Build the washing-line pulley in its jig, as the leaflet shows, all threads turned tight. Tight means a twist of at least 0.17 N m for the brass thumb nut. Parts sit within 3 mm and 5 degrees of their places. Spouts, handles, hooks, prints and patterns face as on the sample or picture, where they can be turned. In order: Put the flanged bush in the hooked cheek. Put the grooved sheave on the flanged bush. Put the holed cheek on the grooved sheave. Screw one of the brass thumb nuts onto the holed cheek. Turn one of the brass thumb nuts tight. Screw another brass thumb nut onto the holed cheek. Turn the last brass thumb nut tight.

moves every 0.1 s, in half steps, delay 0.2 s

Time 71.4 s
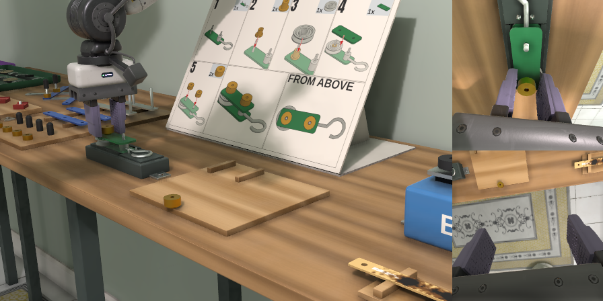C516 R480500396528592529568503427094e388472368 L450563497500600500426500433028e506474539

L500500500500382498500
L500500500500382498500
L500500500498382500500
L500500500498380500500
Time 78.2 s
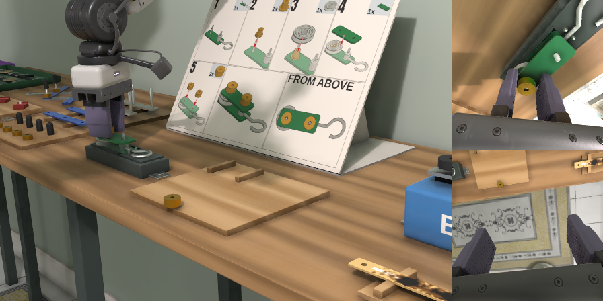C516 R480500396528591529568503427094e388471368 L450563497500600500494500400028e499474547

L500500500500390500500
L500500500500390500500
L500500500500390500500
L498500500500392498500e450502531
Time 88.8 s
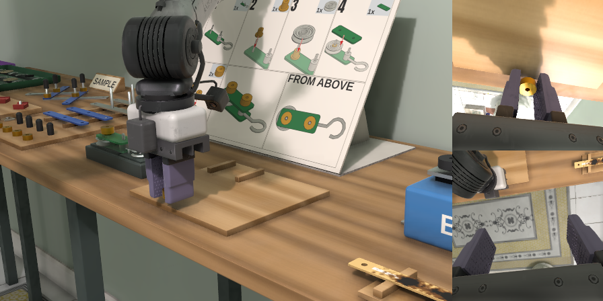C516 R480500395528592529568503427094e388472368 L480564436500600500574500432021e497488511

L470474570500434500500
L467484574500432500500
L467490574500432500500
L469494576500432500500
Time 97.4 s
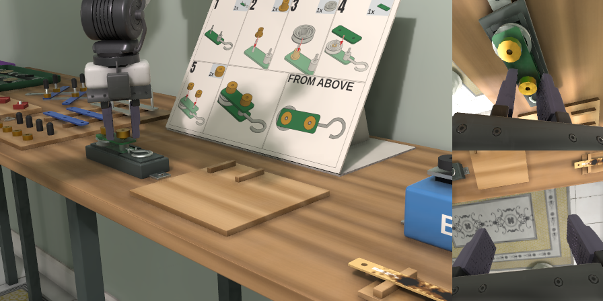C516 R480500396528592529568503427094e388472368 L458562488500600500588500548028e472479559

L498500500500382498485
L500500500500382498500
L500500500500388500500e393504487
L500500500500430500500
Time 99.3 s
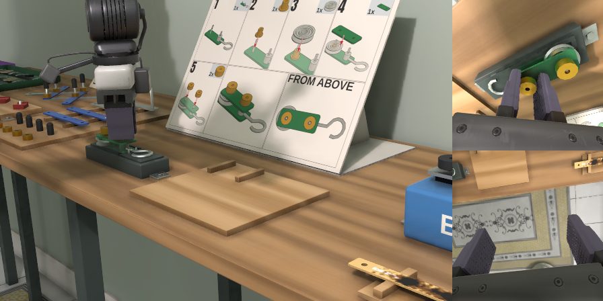C516 R480500396528592529568503427094e388472368 L458562488500600500498500600020e440480559

L502500498500618502500
L500500498500620502500
L500500498500620500500
L500500498500620500500e608490479
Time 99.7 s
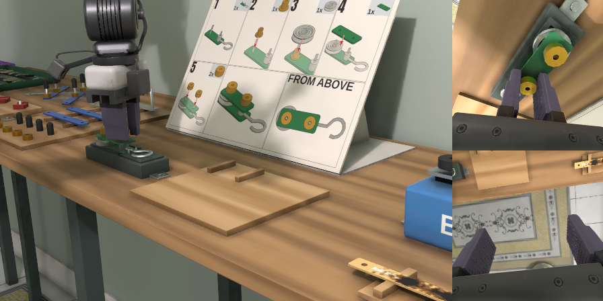C516 R480500396528592529568503427094e388472368 L458562488500600500571500571020e462480561

L500500498498620500500
L500500498498620502500
L500500498500622500500
L500500498500622500500
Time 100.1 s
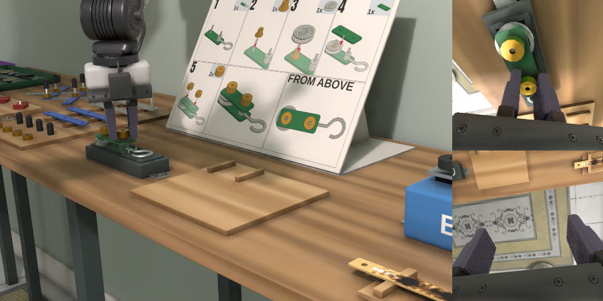C516 R480500396528592529568503427094e388472368 L458562488500600500600500501020e483477556

L500500498500620500500
L500500498500620500500
L500500498498622500500
L500500498498622500500
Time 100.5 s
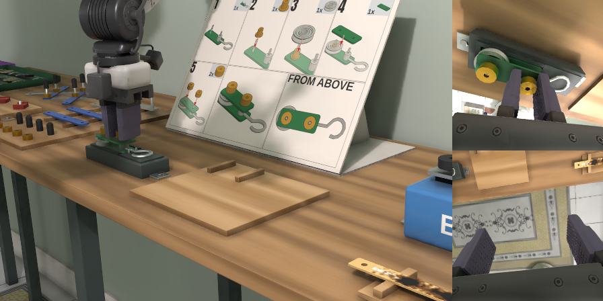C516 R480500396528592529568503427094e388472368 L458562488500600501554501416020e496476548

L500500498500620500500
L500500496500620500500
L500500496500620500500
L500500496498622500500
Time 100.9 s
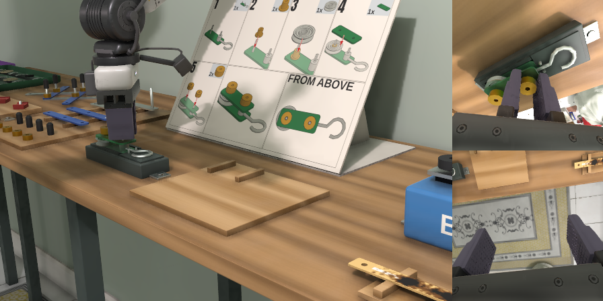C516 R480500396528592529568503427094e388472368 L458562488500600500479500402020e506474539

L500500496498622500500
L500500496500622500500
L500500496500620500500
L500500496500620500500
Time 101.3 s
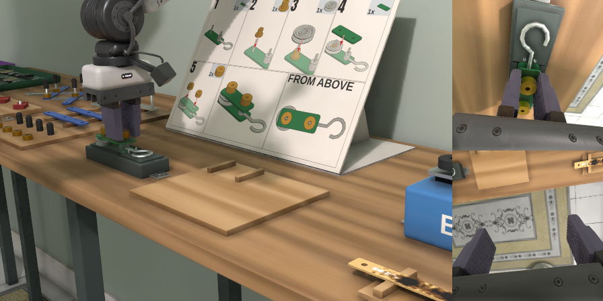C516 R480500396528592529568503427094e388472368 L458562488500600500406500466020e513472529

L500500496500620502500
L500500496500622502500
L498500496500622500500
L498500496500614500510
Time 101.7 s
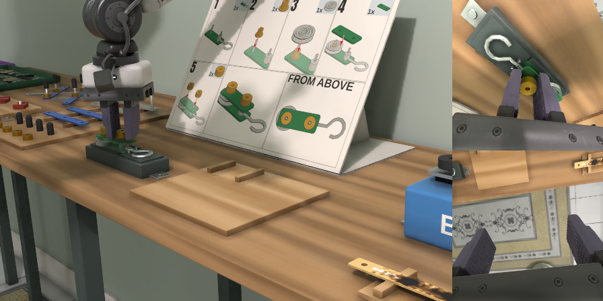C516 R480500396528592529568503427094e388472368 L458562488500600500409500541020e520469515

L500500496500576502508
L500500496498536502500
L500500496498508500500
L500500502500486500500
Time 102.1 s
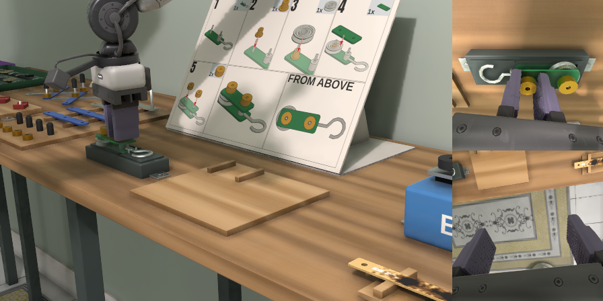C516 R480500396528592529568503427094e388472368 L458562488500600500455500589025e522467504

L498500502500442500500
L498500502500402500500
L500500502500384500500
L502500500500382500500
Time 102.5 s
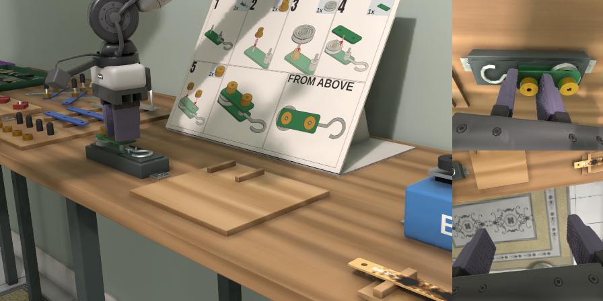C516 R480500395528592529568503427094e388472368 L458562487500600500433500574028e520469512

L502500500500382500500
L500500500500380500500
L500500502498380500500
L500502500498382500500
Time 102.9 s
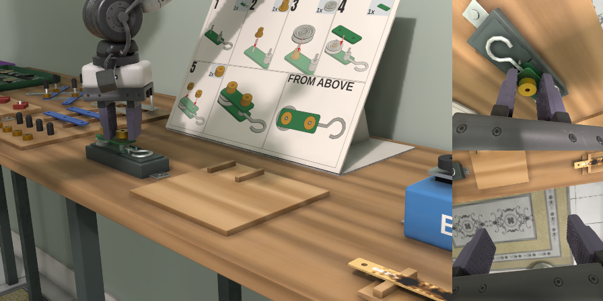C516 R480500396528592529568503427094e388472368 L458562488500600500401500483028e515471526

L500500500500382500500
L500500500500380500500
L500500500500380500500
L500500500500382498500
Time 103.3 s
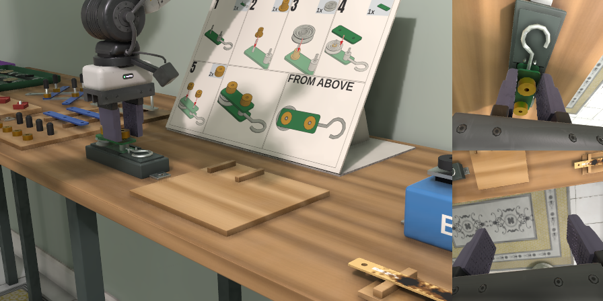C516 R480500396528592529568503427094e388472368 L458562488499600500442500418028e507473537

L498500500500382498500
L498500500500382500500
L500500500500382500500
L500500500500380500500
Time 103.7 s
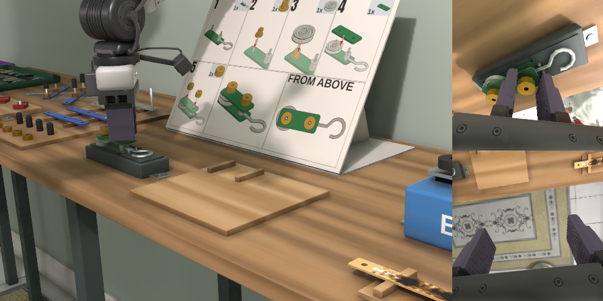C516 R480500396528592529568503427094e388472368 L458562488500600500538500407028e498475546

L498500500498380500500
L500500500500382500500
L500500500500382500500
L500500500500382498500e428510528
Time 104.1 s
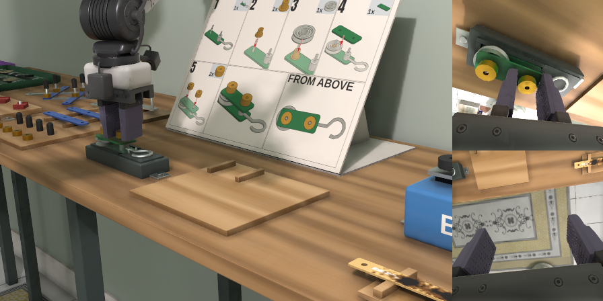C516 R480500396528592529568503427094e388472368 L458562488500600500592500461028e485477555

L498500500500382498500
L500500498500380500500
L498500500500382500500
L500502500500382500485
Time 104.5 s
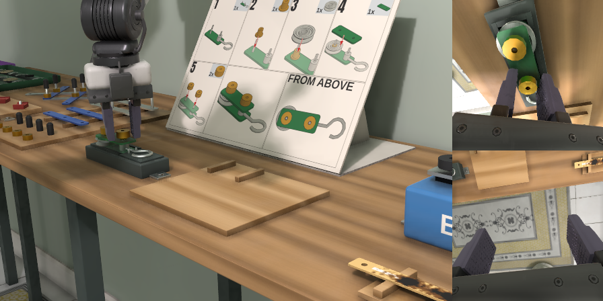C516 R480500396528591529568503427094e388472368 L458562488500600500588500548028e467479560

L500500500500382498500
L500500500500390498500
L498500502500432500500
L498500498500476500500
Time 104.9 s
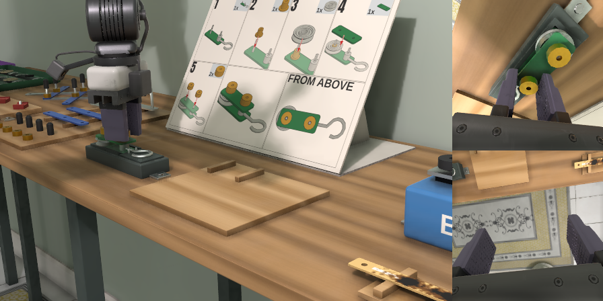C516 R480500396528592529568503427094e388472368 L458562488500600500519500598022e443481560

L500500498
L500500498498500500492
hold
hold
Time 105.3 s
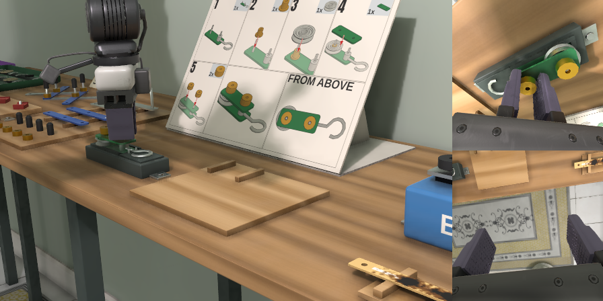C516 R480500396528592529568503427094e388472368 L458562488500600500498500600020e439481559

L500500496500552500500e560500510
L500500496500600500500
L500500496498620500500
L498500498498622500500
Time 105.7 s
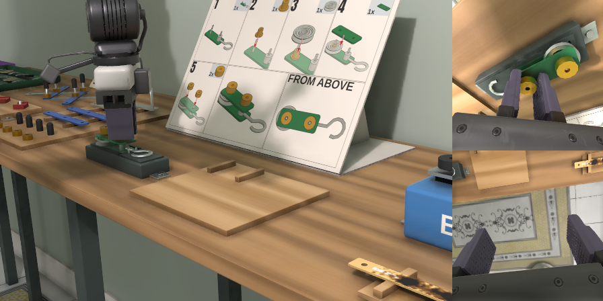C516 R480500396528591529568503427094e388472368 L458562488500600500533500594020e450480561

L500500498500620500500
L500500498500620500500
L500500498500622500500
L500500498500622500500
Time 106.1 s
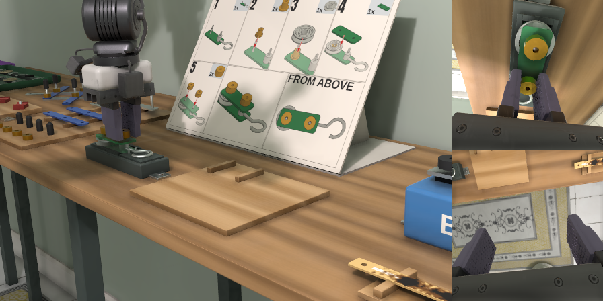C516 R480500396528592529568503427094e388472368 L458562488500600500594500534020e473479559

L500500498500620500500
L500500498500620500500
L500500498500620500500
L500500498500622500500
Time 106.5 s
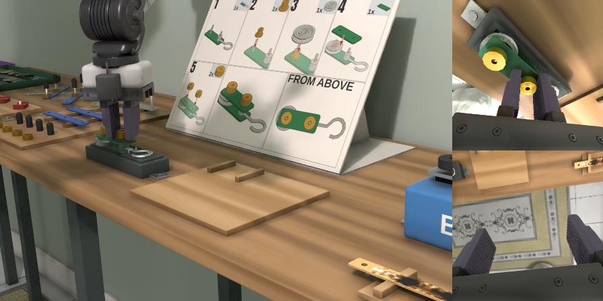C516 R480500396528592529568503427094e388472368 L458562488500600500585500448020e489477552

L500500498500622500500
L500500498500620500500
L500500496500620500500e551490453
L500500496500620500500
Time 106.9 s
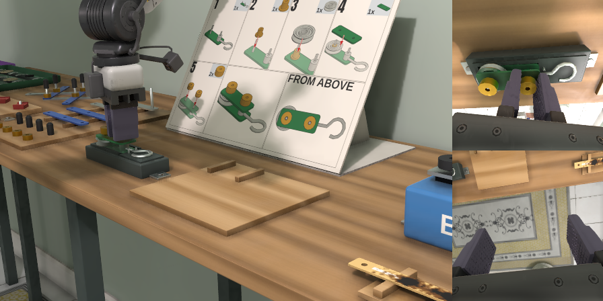C516 R480500396528592529568503427094e388472368 L458562488500600500512500401020e501475544

L500500496500620500500
L500500496500620502500
L500500496500622502500
L500500496498622500500
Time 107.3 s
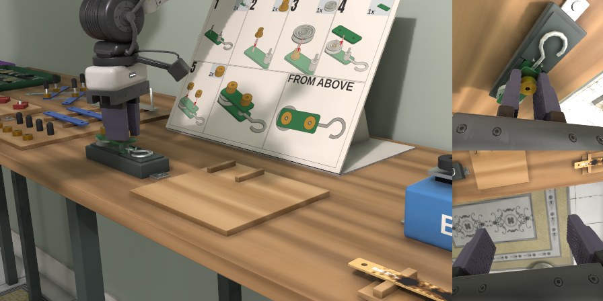C516 R480500396528592529568503427094e388472368 L458562488500600500430500428020e510473534

L500500496498620500500
L500500496500620500500
L500500496500620500500
L498500496500622500500
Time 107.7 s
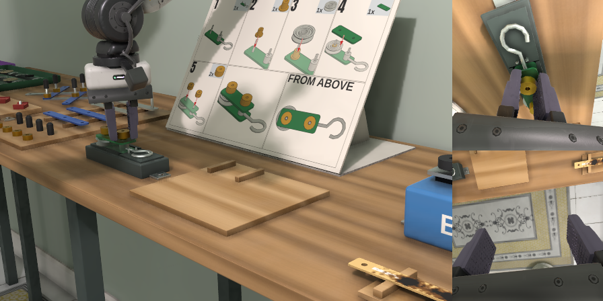C516 R480500396528592529568503427094e388472368 L458562488500600500400500498020e517471522

L498500496500620500500
L498500496500614502510
L500500496498578502508
L500500496498536500500
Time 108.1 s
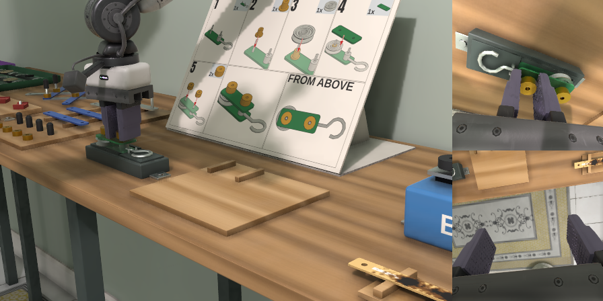C516 R480500396528592529568503427094e388472368 L458562488500600501436500577020e522468507

L500500496500506500500
L500500496500484500500
L498500500500442500500
L498500502500402500500
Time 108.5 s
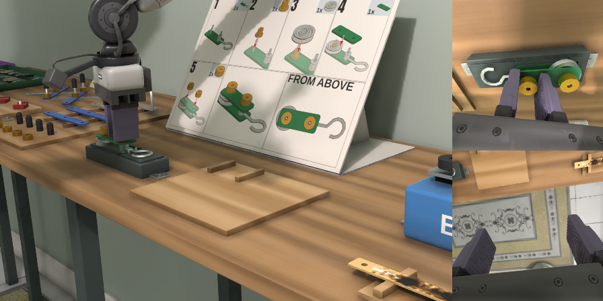C516 R480500395528592529568503427094e388472368 L458562487500600500452500588028e522468504

L500500502500384500500
L502500502498382500500
L500500500498382500500
L500500500500380500500
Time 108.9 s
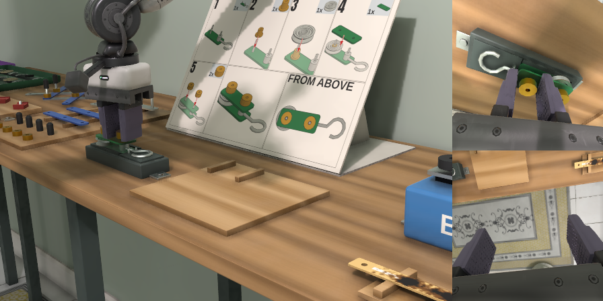C516 R480500396528592529568503427094e388472368 L458562488500600500407500538028e518470519

L500500500500382500500
L500500502500382500500
L500500500500382500500
L500500498500380498500
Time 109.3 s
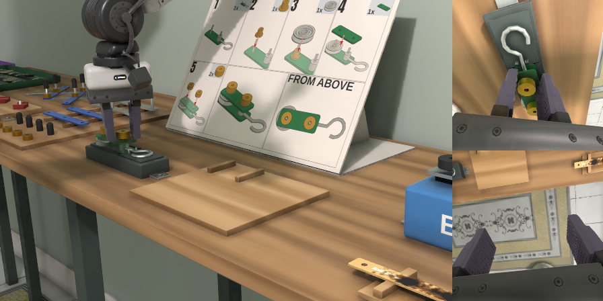C516 R480500396528592529568503427094e388472368 L458562488500600500418500442028e512472532

L500502500500380498500
L498502502498382500500
L500500500498382500500
L500500500500380500500
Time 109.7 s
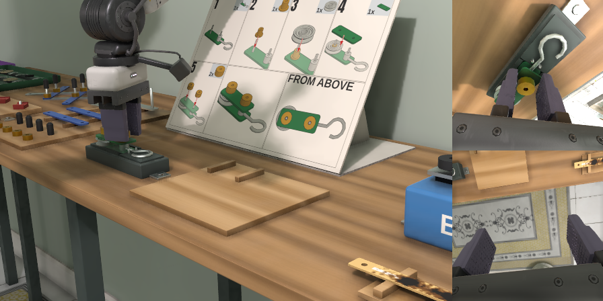C516 R480500396528592529568503427094e388472368 L458563488500600500494500400028e503474542

L498500498500380500500
L498500500500382500500
L500500500500382500500
L500500500500382500500
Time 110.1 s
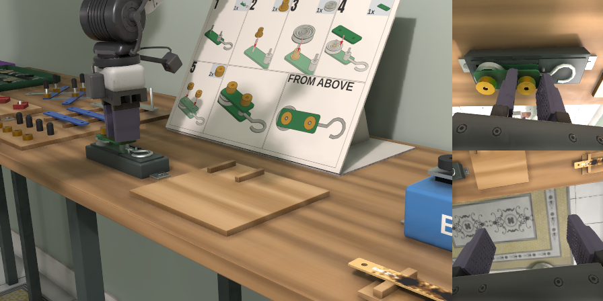C516 R480500396528592529568503427094e388472368 L458562488500600500566500425028e492476551

L500500500500382498500
L500500500500380498500
L498500500500380500500
L500500500500382500500e415508521
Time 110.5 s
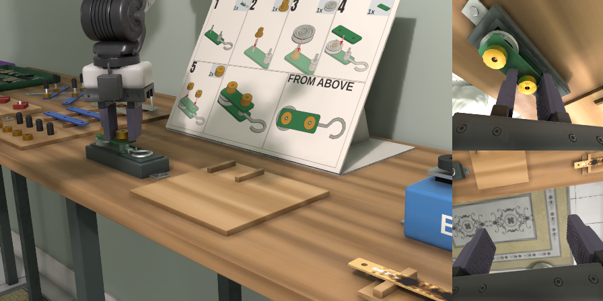C516 R480500396528592529568503427094e388472368 L458562488500600500600500505028e477479558

L500500500500382500500
L500500500500382500485
L498500500500382498500
L498500500500390498500
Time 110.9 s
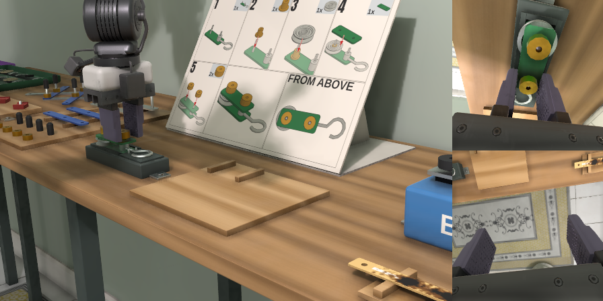C516 R480500396528591529568503427094e388472368 L458562488499600500559500581028e456480561

L500500500500430500500
hold
L500500498
L500500498500500498492
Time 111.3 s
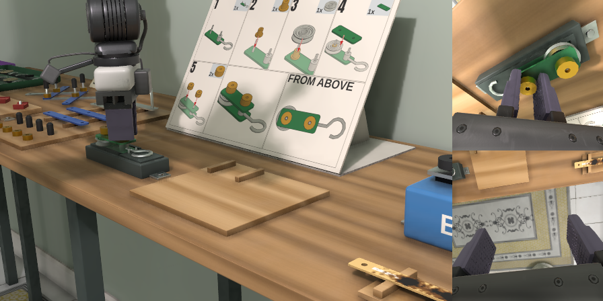C516 R480500396528592529568503427094e388472368 L458562488499600500498500600020e440481559

hold
hold
L500500498498552500500e561498512
L500500498498600500500
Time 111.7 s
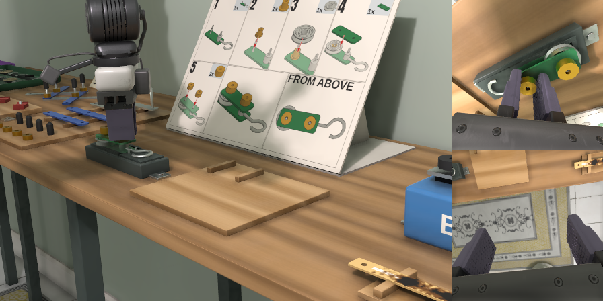C516 R480500396528592529568503427094e388472368 L458562488500600500498500600020e439481559

L500500498500618500500
L498500498500620500500
L500500498500622500500
L500500498500622502500
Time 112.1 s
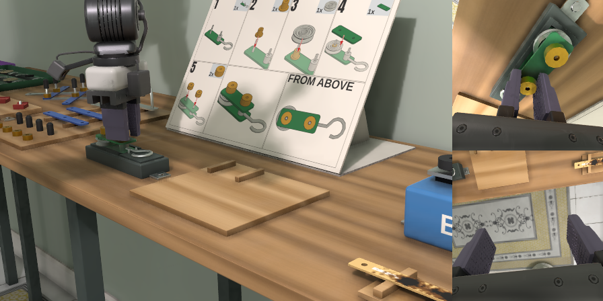C516 R480500396528592529568503427094e388472368 L458562488500600500562499578020e463480561

L500500498500620500500
L500500498498620500500
L500500498500620500500
L500500498500618500500
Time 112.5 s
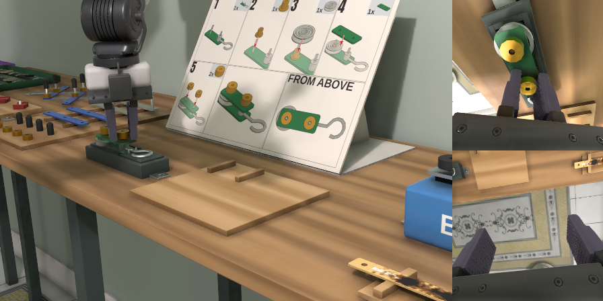C516 R480500396528592529568503427094e388472368 L458562488500600500600500500020e482478556

L500500498500618500500
L500500498498620500500
L500500498498620500500
L500500498500620500500
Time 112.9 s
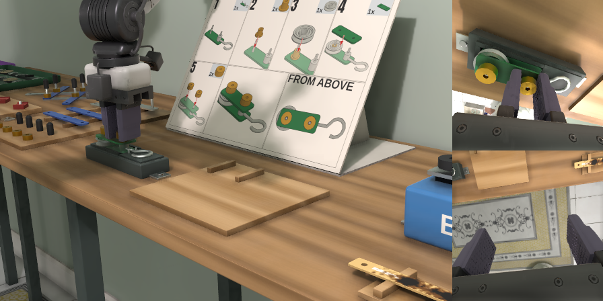C516 R480500396528592529568503427094e388472368 L458563488500600500563500422020e496476548

L500500496500618500500
L500500496500620500500
L500500496498620500500
L500500496498618500500e541490448
